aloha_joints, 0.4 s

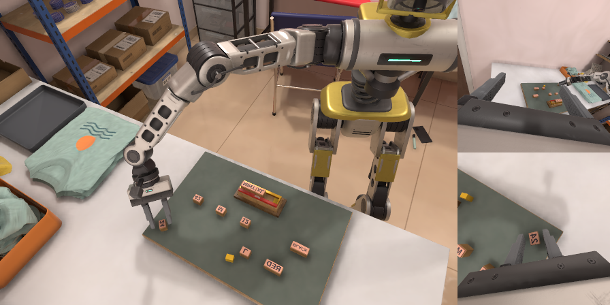R joints -66 128 -19 56 -135 -50 72, 462 -600 59, 51 22 -83, 39 -92 0, 37. L joints 57 36 -5 141 -106 87 35, 373 109 440, 66 -71 -24, -71 -69 13, 110. Torso joints 399. Base. Camera 801 -290 831, -60 -16 -78, -15 99 -8
[0.998, 0.626, -0.087, 2.458, -1.846, 1.524, 0.607, 1.00, -1.150, 2.238, -0.332, 0.979, -2.361, -0.870, 1.264, 0.33, 0.399, 0.000, 0.000, 0.000]

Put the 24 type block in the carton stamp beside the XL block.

[1.000, 0.626, -0.087, 2.456, -1.845, 1.524, 0.607, 1.00, -1.159, 2.215, -0.288, 0.976, -2.404, -0.850, 1.273, 0.33, 0.398, 0.000, 0.000, 0.000]
